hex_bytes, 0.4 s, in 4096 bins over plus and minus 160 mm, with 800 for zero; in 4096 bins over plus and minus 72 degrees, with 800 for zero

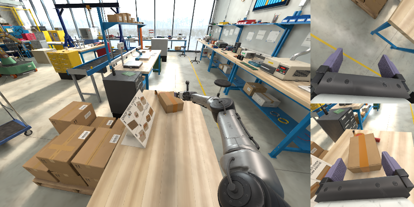R 226 497 894, -25 36 90, 96 0 27, 94. L -489 406 -197, -12 91 40, 96 0 27, 94. Base. Head -66 34. Camera 745, 0 56 83, 100 0 0

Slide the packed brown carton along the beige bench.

done
